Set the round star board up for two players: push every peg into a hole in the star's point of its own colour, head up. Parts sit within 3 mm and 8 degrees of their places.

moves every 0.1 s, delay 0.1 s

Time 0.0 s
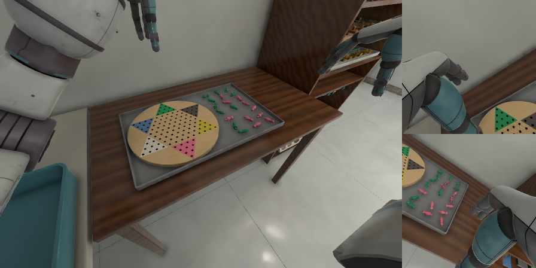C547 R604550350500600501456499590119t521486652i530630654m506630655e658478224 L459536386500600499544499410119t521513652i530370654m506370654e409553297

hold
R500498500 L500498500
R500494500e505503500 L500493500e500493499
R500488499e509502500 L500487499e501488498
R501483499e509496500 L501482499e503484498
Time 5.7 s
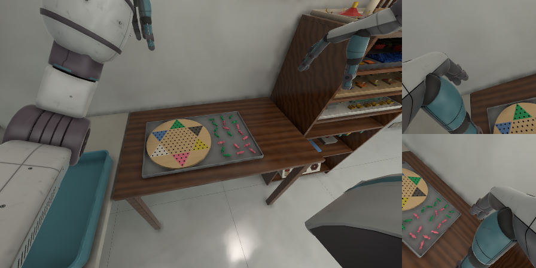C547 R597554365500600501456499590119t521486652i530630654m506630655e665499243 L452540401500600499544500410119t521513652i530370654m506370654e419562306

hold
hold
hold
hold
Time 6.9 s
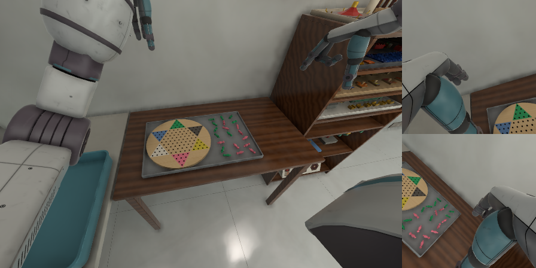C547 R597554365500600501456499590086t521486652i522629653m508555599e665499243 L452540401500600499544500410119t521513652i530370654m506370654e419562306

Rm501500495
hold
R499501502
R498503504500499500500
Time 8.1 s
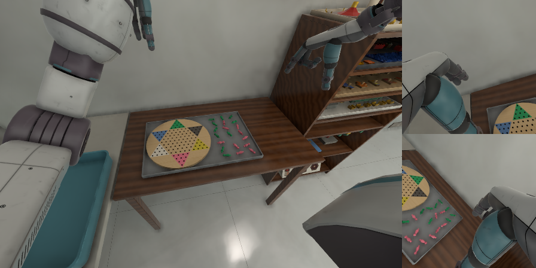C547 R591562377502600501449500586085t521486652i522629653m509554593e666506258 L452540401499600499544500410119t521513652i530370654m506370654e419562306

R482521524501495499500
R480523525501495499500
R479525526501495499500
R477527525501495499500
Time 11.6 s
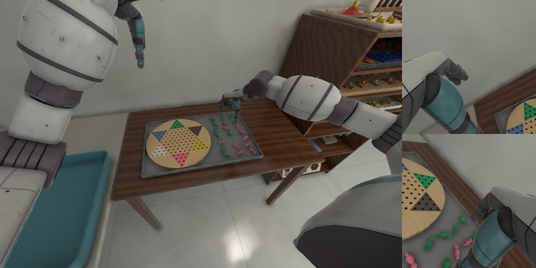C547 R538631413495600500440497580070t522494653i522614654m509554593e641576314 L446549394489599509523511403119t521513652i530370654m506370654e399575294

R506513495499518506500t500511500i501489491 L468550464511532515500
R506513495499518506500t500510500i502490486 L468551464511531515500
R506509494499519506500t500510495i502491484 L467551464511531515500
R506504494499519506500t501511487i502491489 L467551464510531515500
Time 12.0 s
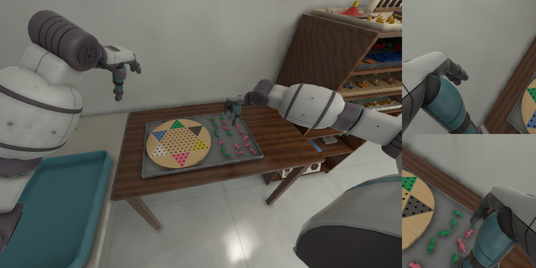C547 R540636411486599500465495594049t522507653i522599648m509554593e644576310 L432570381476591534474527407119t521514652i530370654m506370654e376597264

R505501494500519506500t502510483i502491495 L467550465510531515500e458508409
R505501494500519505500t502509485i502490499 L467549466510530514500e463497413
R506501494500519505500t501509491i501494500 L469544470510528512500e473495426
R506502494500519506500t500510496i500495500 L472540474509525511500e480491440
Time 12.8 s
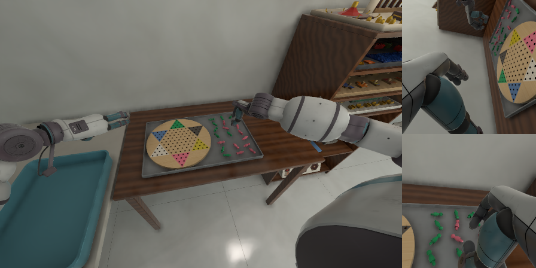C547 R544637407470594513523494597015t524532633i526580635m509554593e647579304 L408605357488567573409523464119t521514652i530370654m506370654e352598207

R506503493502522507500t500502500
R505504493503522507500t500504500 L500500500
R504509493503522507500t501503499i501496499m500500498
R503515494503522506500t500501500i500500501m500500499
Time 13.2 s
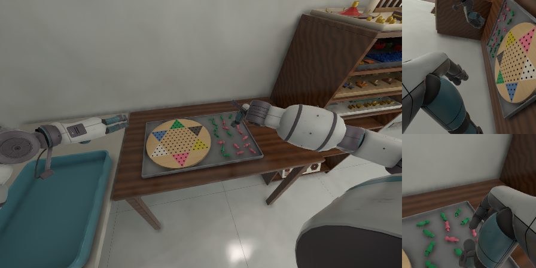C547 R547638404465590527554496584011t524535633i526579635m509554593e646587301 L407607356490566574408522468119t521514652i530370654m506370654e352598205

R502523496503520505500t500501500i500499500
R501530498503516504500i500502501m500500501
R500535499502511503500i500501500
R499535499e488522493
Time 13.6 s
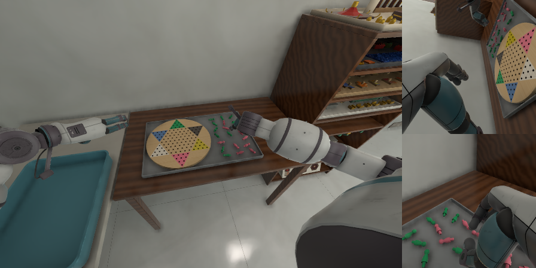C547 R548646403467584542578499563008t524537633i526578635m509554592e639602297 L407607356490566574408522468119t521514652i530370654m506370654e352598205

R500529499500502500500e493512496
R500519499
R500511499
R500505500
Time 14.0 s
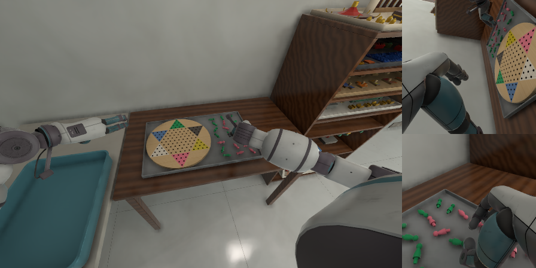C547 R548658403468584545581500559009t524538633i526579635m509554593e636609294 L407607356489566574408521468119t521514652i530370654m506370654e352598205

hold
R500500500
hold
R498507505500499500500
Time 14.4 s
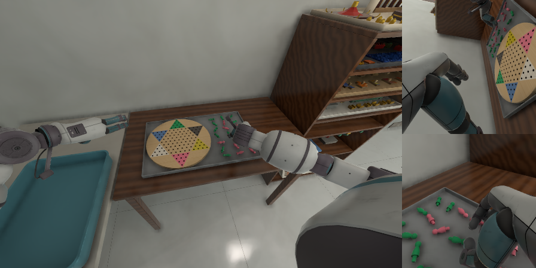C547 R548659403468584545581500559009t524538633i526579635m509554593e636610294 L407607356490566574408521468119t521514652i530370654m506370654e352598205

R495518512500497500500
R494523512
R497519506
R499513500e498503499
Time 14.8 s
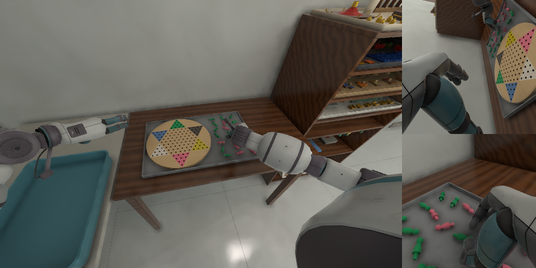C547 R547665406467584543579500561009t524538633i526579635m509554593e632613294 L407607356489566574408521468119t521514652i530370654m506370654e352598205

R500508499
R500505500
R500504500
R500502500
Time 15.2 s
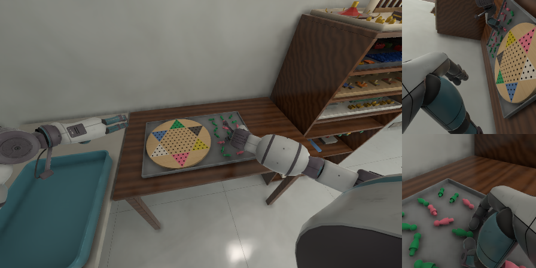C547 R546670407467584544579500561009t524538633i526579635m509554593e631614294 L407607356490566574408521468119t521514652i530370654m506370654e352598206

hold
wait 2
Rt500504500i500496500
Rt500505500i500495500
Ri500495500
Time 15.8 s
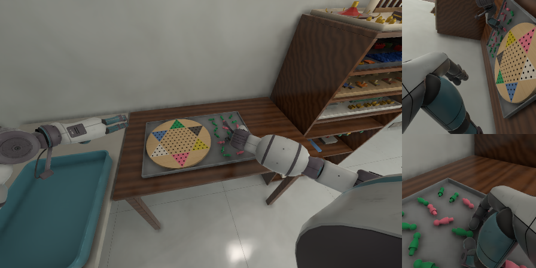C547 R547670407467584544579500561008t524538633i526578635m509554593e631614294 L407607356490566574408521468119t521514652i530370654m506370654e352598205

Rt500503500i501495500
Rt500502500i501495500
Rt500503500i501495500
Rt500500499i500498499
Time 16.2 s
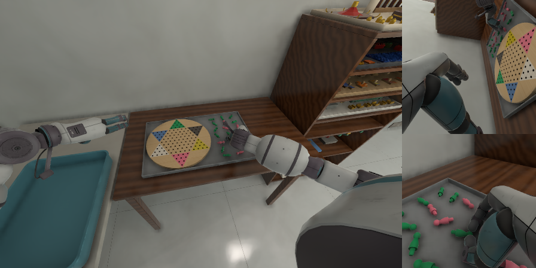C547 R546670407467584544579500561000t524543633i527572636m509554593e631614294 L407607356490566574408521468119t521514652i530370654m506370654e352598205

Rt501504497i501496497m500500497
Rt501503498i501497498m500499496
Rt501504499
R500494500i500496498m500500496
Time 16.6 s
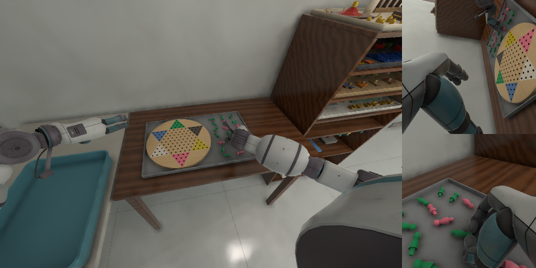C547 R547670407467584544579500561000t524543633i528571635m509554590e631614294 L407607356490566574408521468119t521514652i530370654m506370654e352598205

R500483500t500505498i500495498
R497466501500498498500t500506498m500500497
R492450503500494496500t501507497i501494497m500500497e508478516
R481449508499485489500e503474526
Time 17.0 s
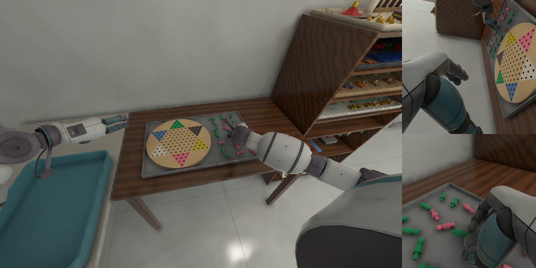C547 R546663407467584544579499562000t524543633i527570636m509554586e633612295 L407607356490566574408521468119t521514652i530370654m506370654e352598205

R467459513498474480500t501508496i501492496m500501497e492477534
R453474518499468474500e478488538
R443487522501465472500e467497539
R437495524502465471500t501510496i502491496m500500498e459502538 L499500500500501500500
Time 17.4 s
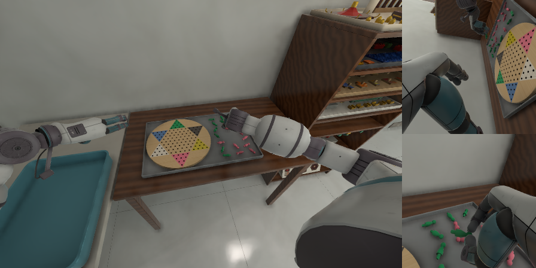C547 R536646410476591535558485580000t524543633i527570636m509555583e629604309 L407607356489566574408521468119t521514652i530370654m506370654e352598206

R435497524503466471500e455501537 L500499500
R435498523505466471500t502511495i502490495m500501498e454498536
R435500522506466471500e454496534
R435499522508468471500e452494531
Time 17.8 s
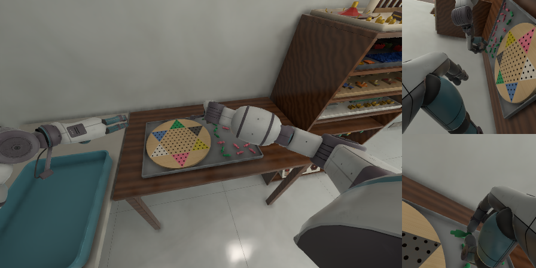C547 R511644420502595531501469595000t524544634i528571636m509555581e610604325 L407607356490566574407521468119t521514652i530370654m506370654e352598206

R436499522509469472500i502489494m500500498e452491529
R436500521510469472500e452489527
R437502520511469471500e453488525
R443502518513470471500e458486521
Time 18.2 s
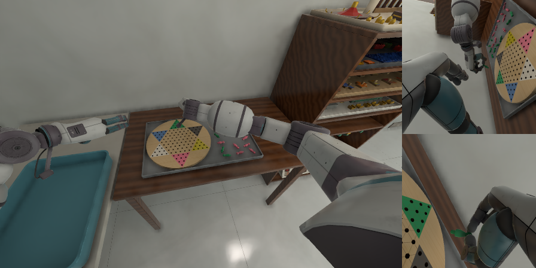C547 R482644432527582550440474575000t524544634i527571636m509556579e589600339 L407608356490566574408521468119t521514652i530370654m506370654e352598206

R453504514514470472500e467485516
R467507509512475478500e479488510
R482511505508484486500
R494511502504492493500
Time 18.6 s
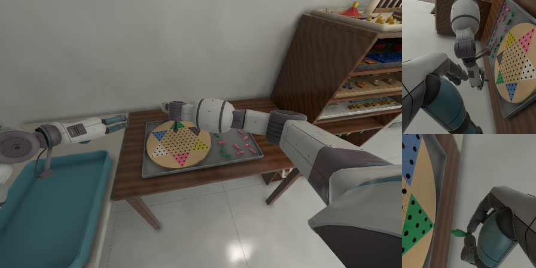C547 R462644440530558576409495541000t524543634i527570636m509556579e574594346 L407607356490566574408521468119t521514652i530370654m506370654e352598206

R498506500
R499502500500499500500t501508496i501492495
Rt501505498i501494497
R500501500
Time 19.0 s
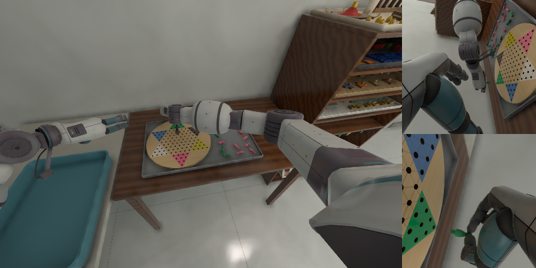C547 R460647440529553580406500534000t524543634i527571636m509556579e572594346 L407608356490566574408521469119t521514652i530370654m506370654e352598206

hold
hold
hold
R500508499
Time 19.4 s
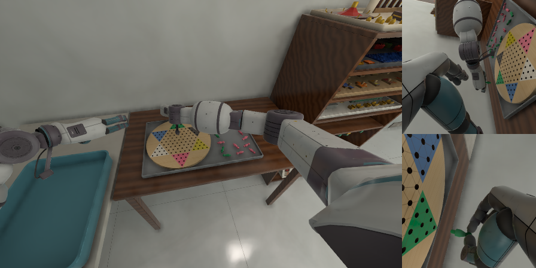C547 R460647440529553580406500534000t525543634i527570636m509556579e572595346 L407608356490566574408521469119t521514652i530370654m506370654e352598206

R501517498501500499500
R500520498
R500516499
R500509500
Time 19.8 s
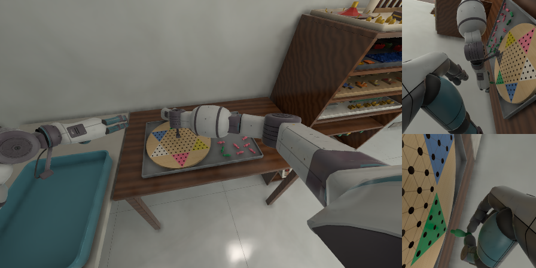C547 R460653440529553580406500534000t525543634i527570636m509556579e571597345 L407608356490566574408521469119t521514652i530370654m506370654e352598206

R500506499
hold
R500501500
hold
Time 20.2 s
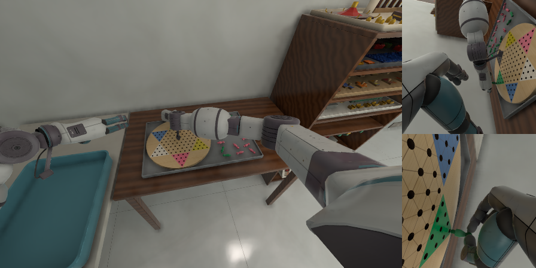C547 R460656440529552580406500534000t525543634i527570636m509556579e570599344 L407608356490566574408521469119t521514652i530370654m506370654e352598206

hold
R500501500
R501503500
R501504500
R500503500
hold
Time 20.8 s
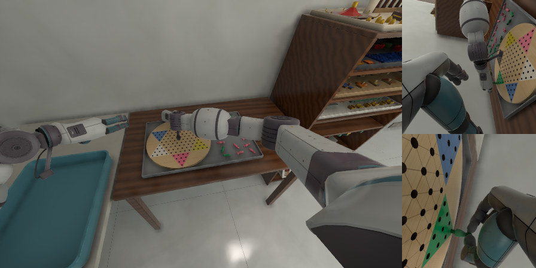C547 R460657440529552580406500534000t525543634i527570636m509556579e570600344 L407608356490566574408521469119t521514652i530370654m506370654e352598206

hold
hold
R500501500
R500503500
R500505500
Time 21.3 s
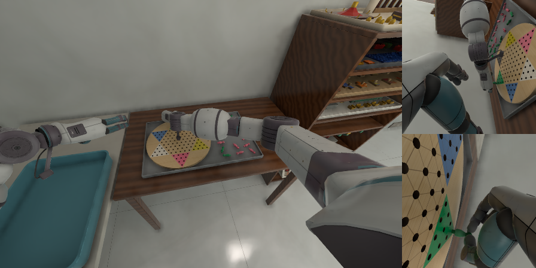C547 R460657440529552580406500534000t525543634i527570636m509556579e570600344 L407608356490566574408521469119t521514652i530370654m506370654e352598206

R500505500
R500504500
hold
hold
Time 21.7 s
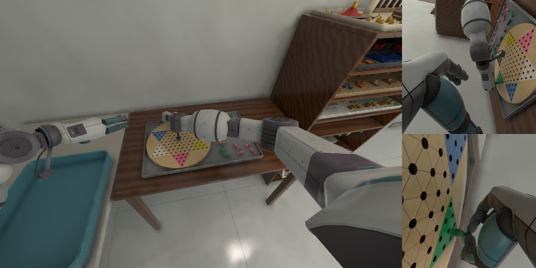C547 R460659440529552580406500534000t525543634i527570636m509556579e570601343 L407608356490566574408521469119t521514652i530370654m506370654e352598206

hold
Rt500503499i500497499
Rt500499500i500499500
Ri500501500
R500501500t500499500
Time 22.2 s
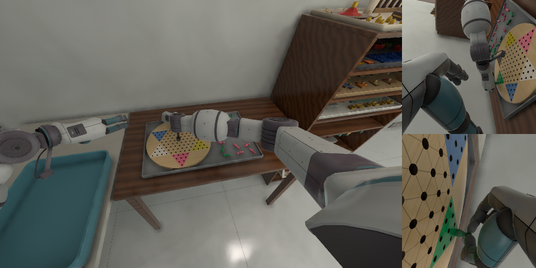C547 R460659440529552580406500534000t524543634i527570636m509556579e570601343 L407608356490566574408521469119t521514652i530370654m506370654e352598206

Rt500499500i500502500
Rt500498500i500502500
Rt500495500i499506500m500499505
Rt500495499i499507499m500498509
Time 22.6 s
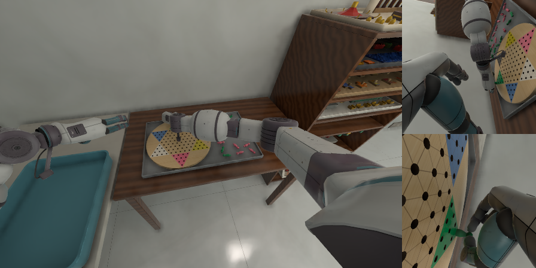C547 R460659440529552580406500534002t524542634i527572636m509556579e570601343 L407608356490566574408521469119t521514652i530370654m506370654e352598206

Rt500497499m500498509
Rm500500508
Rm500501505
Rm500501504
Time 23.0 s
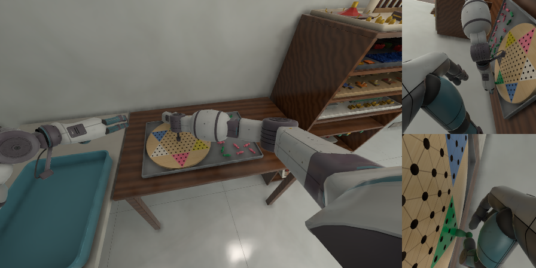C547 R460659440529552580406500534009t524537633i526579635m509554589e570601343 L407608356490566574408521469119t521514652i530370654m506370654e352598206

R500499500e501496503
hold
R500498500
hold
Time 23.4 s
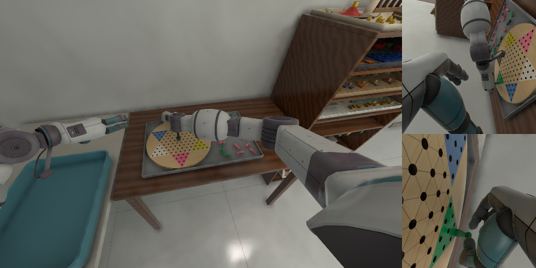C547 R460659439529552580406500534009t524537633i526579635m509554592e570600344 L407607356490566574408521469119t521514652i530370654m506370654e352598205

R501495497
R500489493499500501500
R511483487494502508500
R532483481487506520500
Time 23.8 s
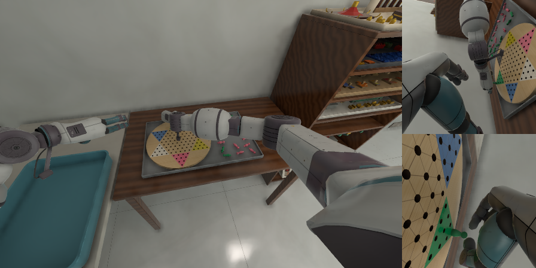C547 R460656438529553580406500534009t524537633i526579635m509554593e571599344 L407607356490566574408521469119t521514652i530370654m506370654e352598205

R550488478482508527500
R558493477480509528500e571492478
R560498477480510526500e569487476
R559500477480510524500
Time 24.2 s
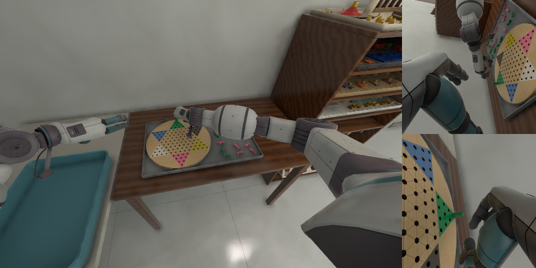C547 R480652427511580560416476548009t524537633i526579635m509554593e595597338 L407607356490566574407521469119t521514652i530370654m506370654e351598206

R558502476479510523500
R558500475478511522500
R558501473478512521500 L500500500
R558502472478512520500e551465471
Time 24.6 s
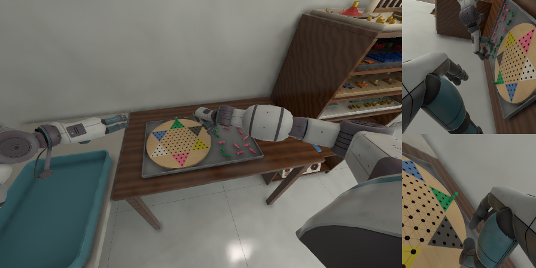C547 R504652414489594533435468569009t524537633i526579635m509554593e622590325 L407607356490566574407522469119t521514652i530370654m506370654e352598205

R557502472478512520500
R557501472477513519500
R554506472474515518500
R550510475472517519500
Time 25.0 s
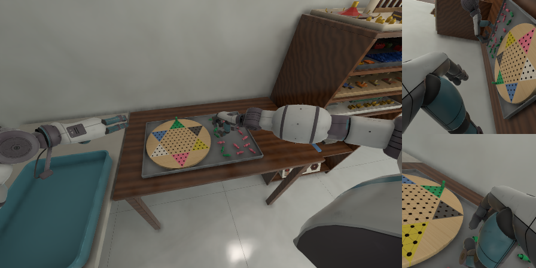C547 R526653401465594507458478588009t524537633i526579635m509554593e643574313 L407607356490566574407522469119t521514652i530370654m506370654e352598205

R538516481476515516500
R521521490485509509500e505489497
R507519497493504504500
R501509500
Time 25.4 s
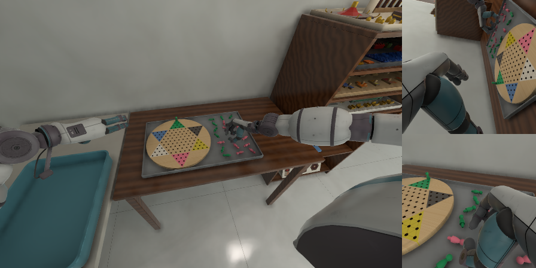C547 R538660393448584489477498597009t524537633i526579635m509554593e650563307 L407607356490566574407521469119t521514652i530370654m506370654e352598206

hold
hold
hold
hold
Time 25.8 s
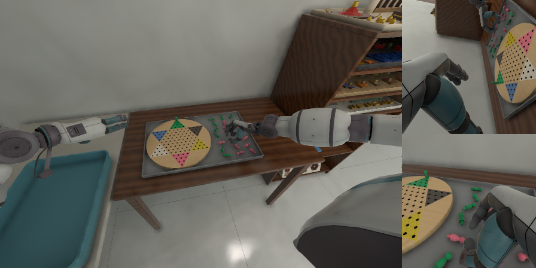C547 R539661393447584489477499597009t524537633i526579635m509554593e650564307 L407607356490566574408521469119t521514652i530370654m506370654e352598206

R490511501499501500500
R481520500499502499500
R484521499
R495515500
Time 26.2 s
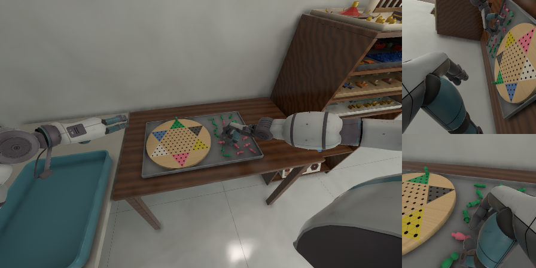C547 R535665393447584488478500598009t524537633i526579635m509554593e647569309 L407607356490566574408521469119t521514652i530370654m506370654e352598206

R500511500500501500500
R501508500
R500504500
R500503500
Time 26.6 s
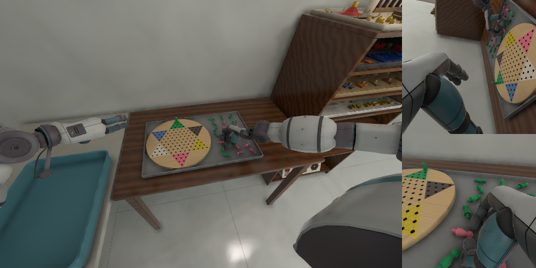C547 R533670393447584489480500598009t524537633i526579635m509554593e646573309 L407607356490566574407521469119t521514652i530370654m506370654e352598206

hold
hold
hold
R499501499i500499500
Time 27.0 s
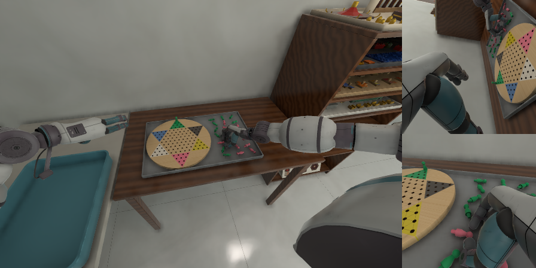C547 R533671394447584489480500598009t525537633i526579635m509554593e646573309 L407607356490566574408521469119t521514652i530370654m506370654e352598206

R499501498t499504500i500496500
Ri501495500
Ri501495500
Rt500503501i501495500
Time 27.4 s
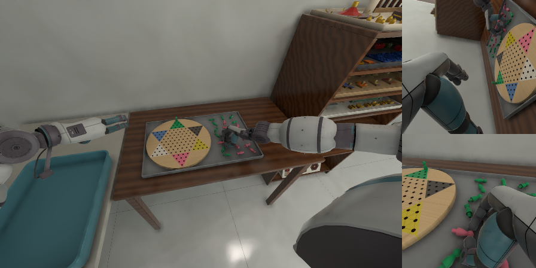C547 R533671393448584489480500598005t524540633i526576635m509554593e646574309 L407607356490566574408521469119t521514652i530370654m506370654e352598206

Ri500495500
Rt500503500i500495500
R500502500t500500499i500499499
Rt500504497i501496497m500500497
